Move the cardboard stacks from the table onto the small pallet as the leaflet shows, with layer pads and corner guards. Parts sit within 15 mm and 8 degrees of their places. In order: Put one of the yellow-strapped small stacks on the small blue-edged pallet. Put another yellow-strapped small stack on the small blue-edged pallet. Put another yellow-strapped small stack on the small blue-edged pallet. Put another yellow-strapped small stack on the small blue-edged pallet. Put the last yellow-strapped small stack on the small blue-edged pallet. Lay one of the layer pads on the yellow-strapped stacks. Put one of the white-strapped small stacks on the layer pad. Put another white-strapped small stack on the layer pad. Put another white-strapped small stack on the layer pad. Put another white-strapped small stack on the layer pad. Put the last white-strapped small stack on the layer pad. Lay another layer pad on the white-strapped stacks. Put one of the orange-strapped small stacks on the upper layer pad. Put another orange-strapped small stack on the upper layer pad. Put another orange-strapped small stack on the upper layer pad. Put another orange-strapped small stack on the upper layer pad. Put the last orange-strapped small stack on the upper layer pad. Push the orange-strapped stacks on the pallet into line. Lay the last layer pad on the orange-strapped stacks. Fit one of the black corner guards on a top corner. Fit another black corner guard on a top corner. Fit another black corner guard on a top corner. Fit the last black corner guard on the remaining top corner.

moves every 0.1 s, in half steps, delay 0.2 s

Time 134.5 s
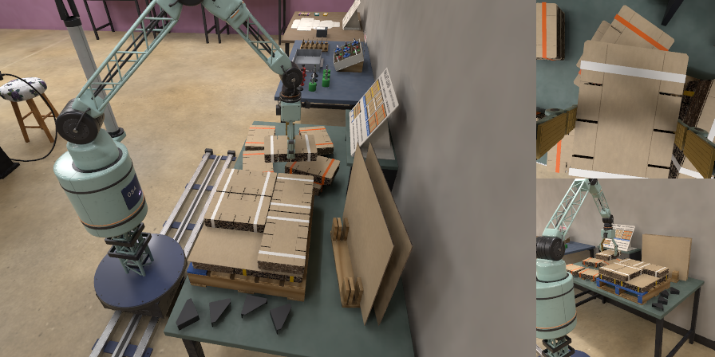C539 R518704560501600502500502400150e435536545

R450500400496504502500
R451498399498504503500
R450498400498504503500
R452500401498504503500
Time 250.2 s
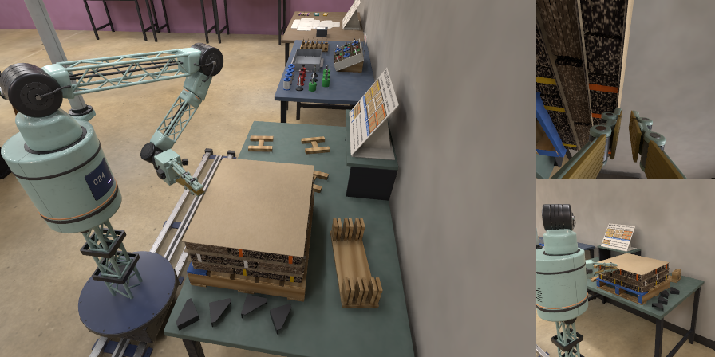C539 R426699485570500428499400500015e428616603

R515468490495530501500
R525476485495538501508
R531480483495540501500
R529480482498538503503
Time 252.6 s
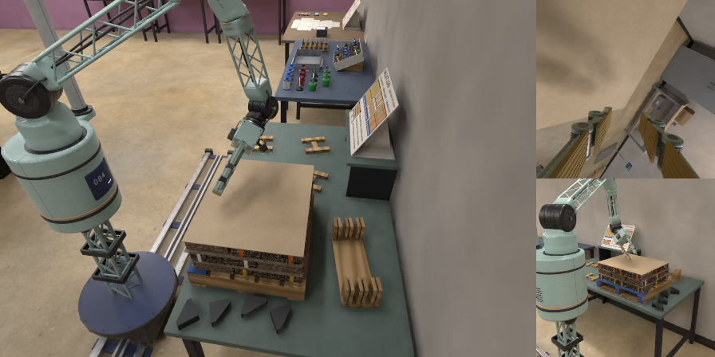C539 R454678461454554430522430432052e452522513

R522498464538504502500
R522500464539502500504
R522504464539500500500
R523504462539498498504
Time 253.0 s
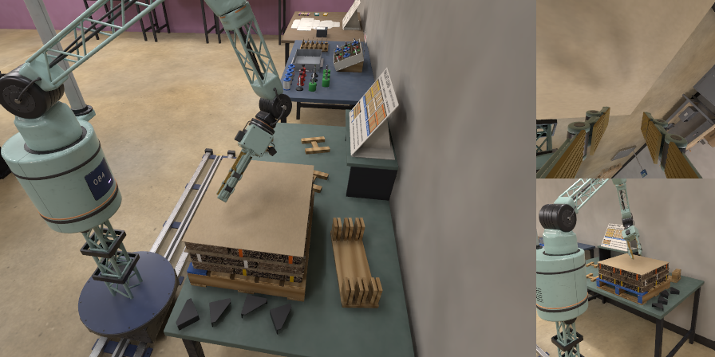C539 R459678454448569450521453414059e450515495

R521504461538496495500
R519504460539494493504
R519506460537492492500
R520508458537490489504
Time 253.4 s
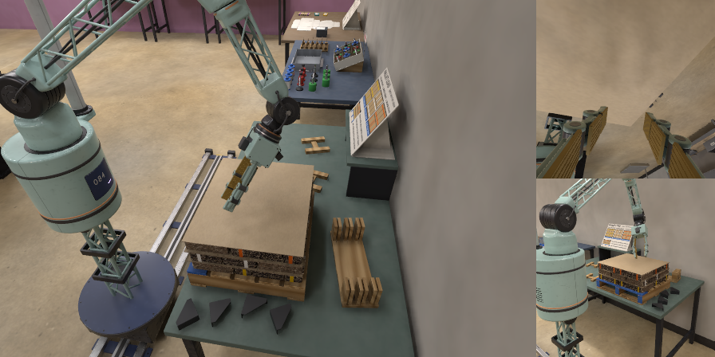C539 R464678446448580470523479405067e446510478

R520510458536488487500
R518510455534486486504
R518510455533484485500
R517512456530482481504
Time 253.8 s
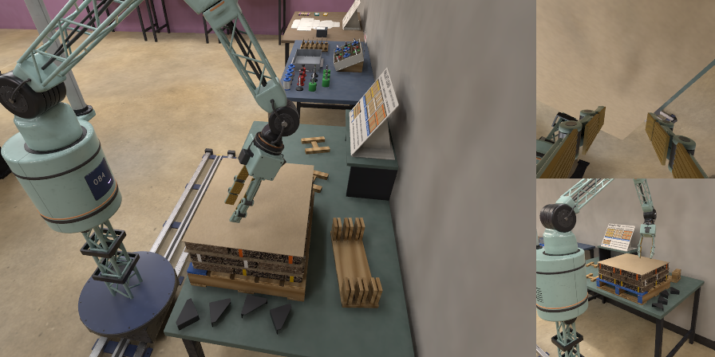C539 R468680437454588489530504405075e442508461

R515512455528480480500
R516512454527480479504
R519516453522478478500
R514516453521476477503
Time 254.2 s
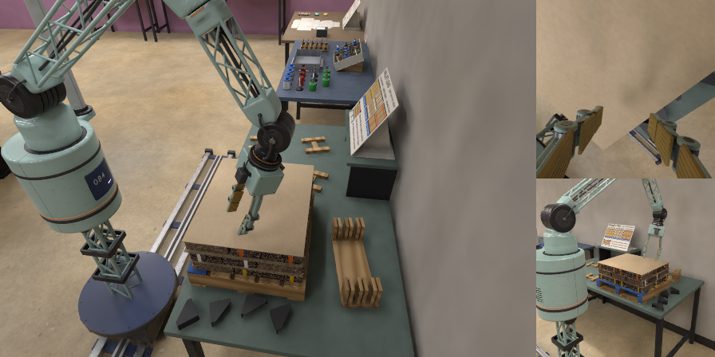C539 R472682428465594504544521412083e437507447

R512516456519476476500
R514516453517474475500
R513518454513472475500
R512518453510472476500
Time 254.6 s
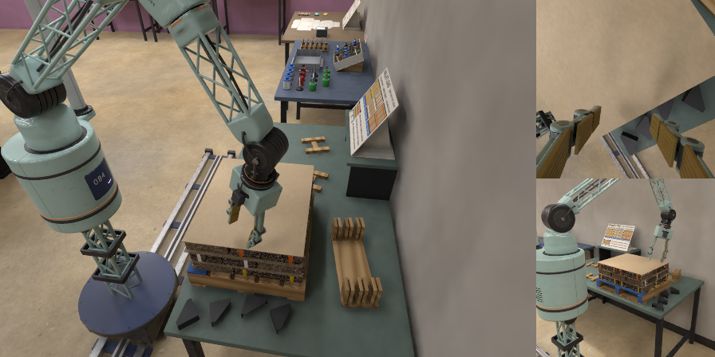C539 R476686418477596515562526426090e433508434

R512518453508472475500
R511518455507470476500
R509518458502468478500
R509520461499468478500
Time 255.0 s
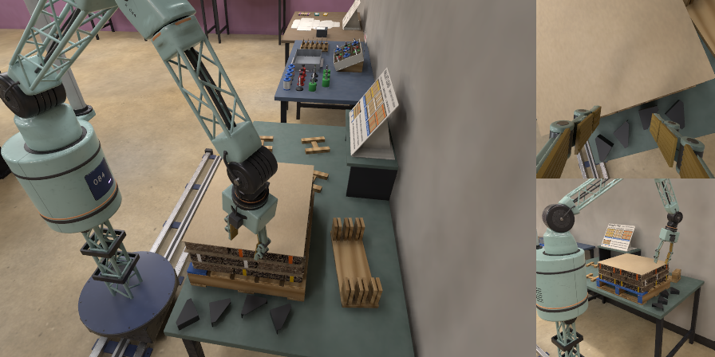C539 R479690408490597520580520443090e429510424

R507524465499468478500
R509540470498470480500
R508558479499474483500
R510580494498482487500
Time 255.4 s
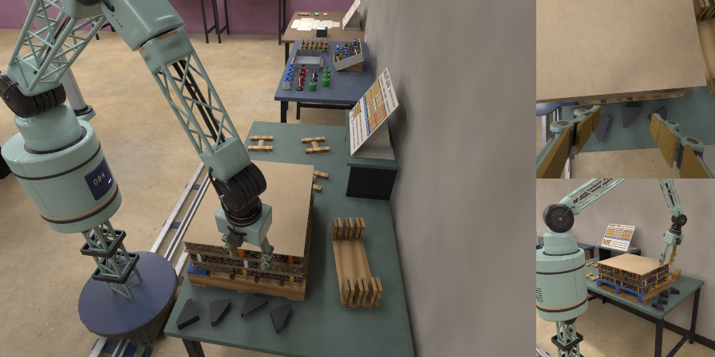C539 R481694399499598521593508465090e427513417

R508598507
R506610517
R504612524
R506608525
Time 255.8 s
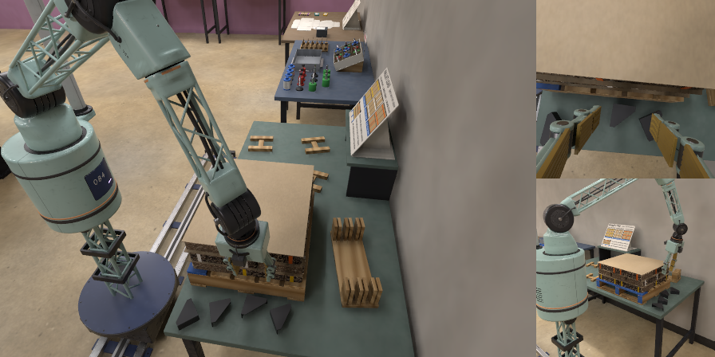C539 R483710397504598521598500479090e431524411

R506600525
R505580519
R501554514
R500528507
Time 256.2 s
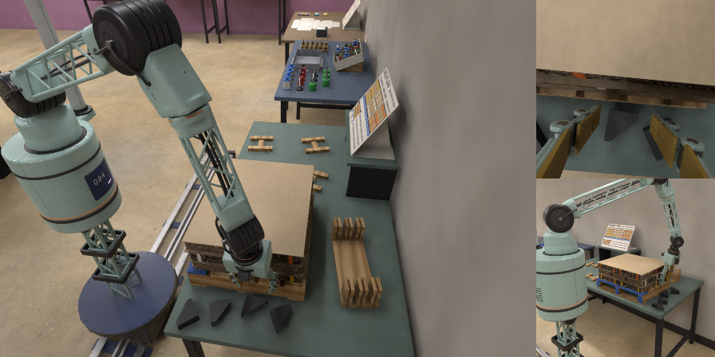C539 R484733402504598521598501479090e439543410

hold
R501502503
hold
hold
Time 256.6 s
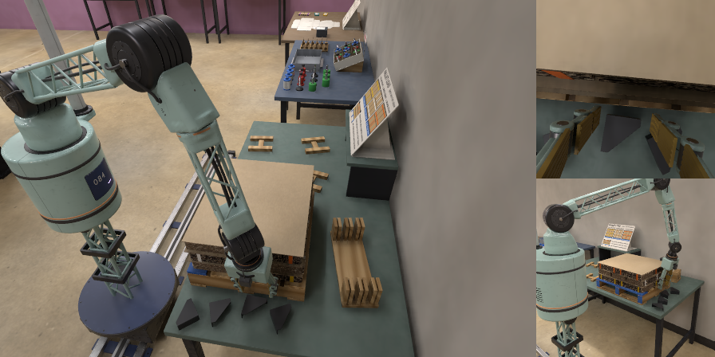C539 R484741403505598521598500478090e442549410

hold
R497514501
R497528501
R497546501
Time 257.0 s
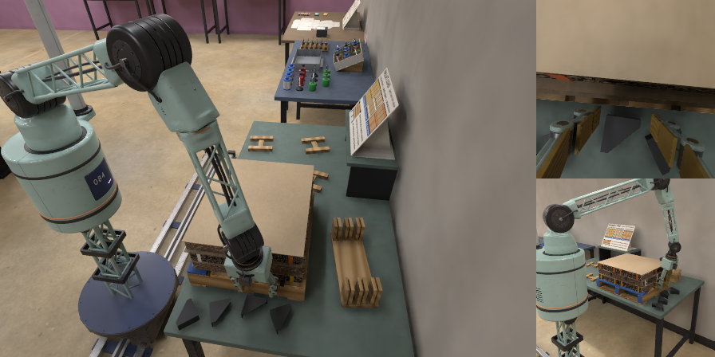C539 R484740404505598520598499478090e442548410

R498550499
R498546499
R501534498
R500518500
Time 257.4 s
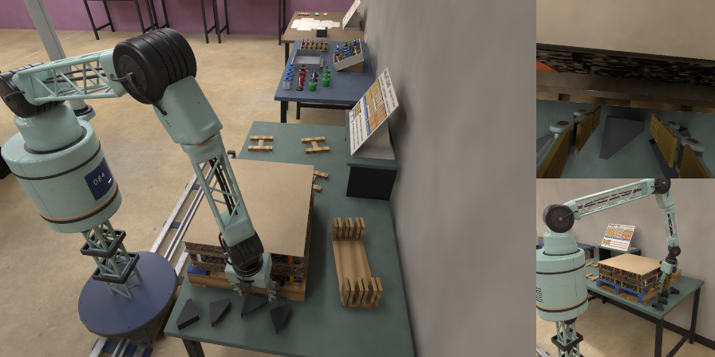C539 R483749404505598521598500478090e444556408

hold
hold
hold
R500500500500500500476
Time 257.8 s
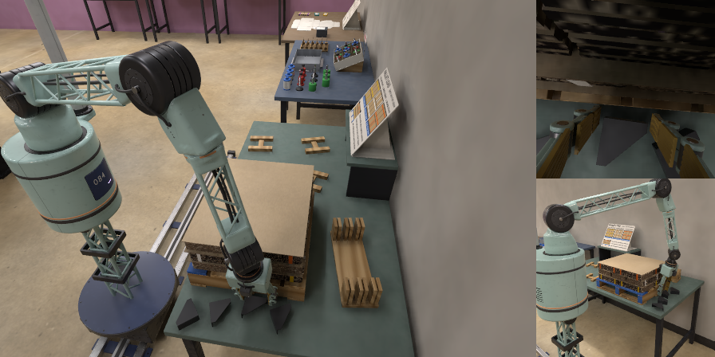C539 R484754404505598521598500478090e445560408

hold
hold
hold
hold
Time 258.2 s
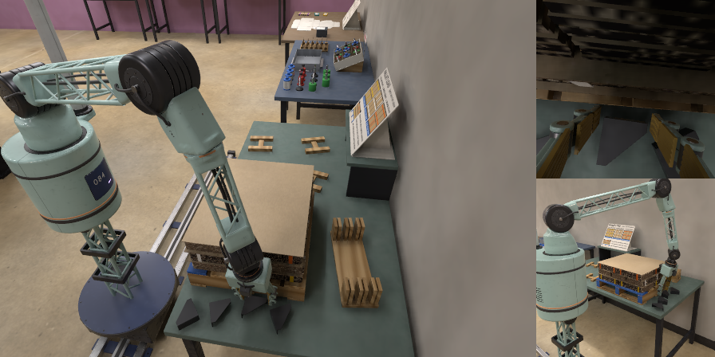C539 R483754404505598521598500478089e445560408

hold
hold
R500500496
R499498490500500500490
R497498486
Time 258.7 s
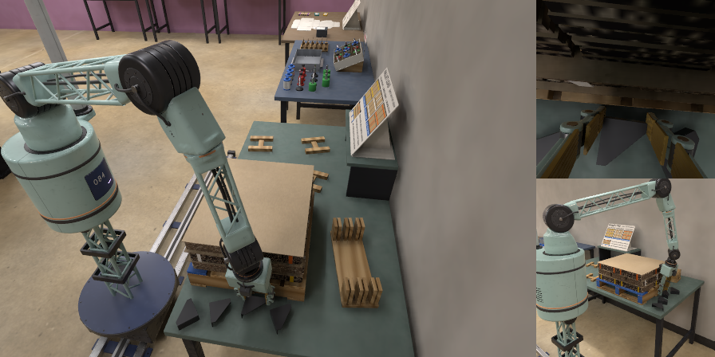C539 R483754404505598521598500478072e445560408

R497498486500500500511
hold
hold
hold
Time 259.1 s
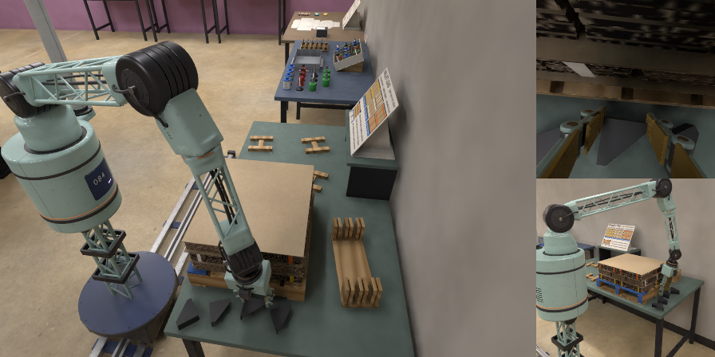C539 R483753401505598521598500478073e444560406

hold
R501500505
R503502511
R503502514
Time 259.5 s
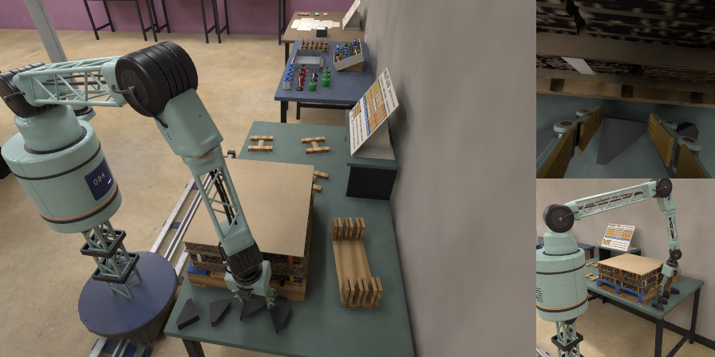C539 R483753401505598521598500478083e444560406

R503502511
R501500505
hold
hold
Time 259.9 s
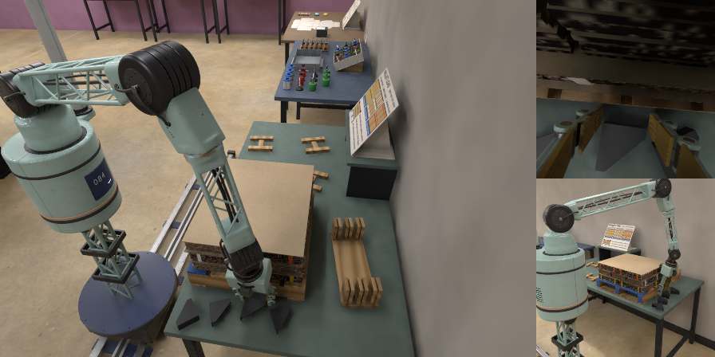C539 R484754403505598520598500478083e445560408

R500500500500500500482
hold
hold
hold
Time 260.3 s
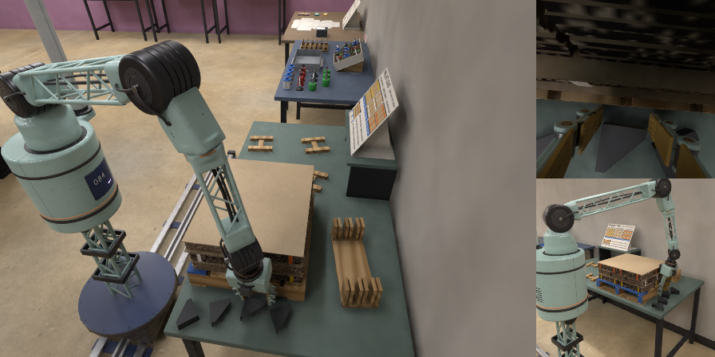C539 R484754404505598520598500478078e445560408

hold
hold
R500492500500500500490
R500480500
R499460495500504500500
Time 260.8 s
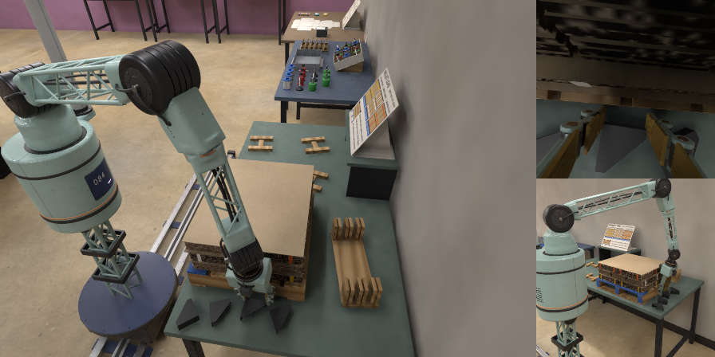C539 R484754404505598520598500478072e445560408

R497440489500508500500
R496420484502514501500
R495404481501520503500
R494396478501522503500
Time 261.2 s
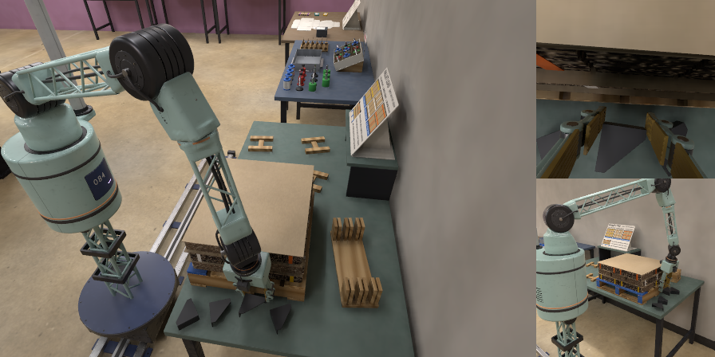C539 R483743402507598519596498474071e442552408

R494392478502522504500
R497392477503522502500
R497394477503522502500
R501394487501524503500
